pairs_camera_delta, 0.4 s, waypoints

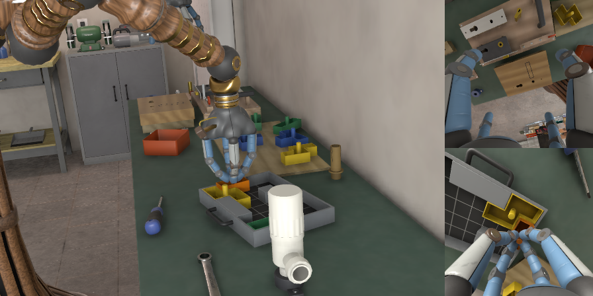R 25 67 1346, 8 95 31, -15 -30 94, 7, tips 0 -13 178, 14 0 178, 0 13 179, -12 0 178. L -171 -427 2048, 8 95 32, 58 21 -78, 195, tips 0 110 179, 110 0 179, 0 -110 179, -110 0 179. Base. Camera 551, -8 -95 -31

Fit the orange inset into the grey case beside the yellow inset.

R: position x=+0 y=+8 z=+3 rotation rx=-0.1 ry=+0.0 rz=-0.1 grip=-7 thumb thumb_x=+0 thumb_y=+18 thumb_z=-12 index index_x=-27 index_y=+0 index_z=-19 middle middle_x=+0 middle_y=-27 middle_z=-19 ring ring_x=+26 ring_y=+0 ring_z=-19 | L: position x=+0 y=+0 z=+0 rotation rx=+0.0 ry=+0.0 rz=+0.0 | base forward=+0 left=+0 turn_left=+0.0
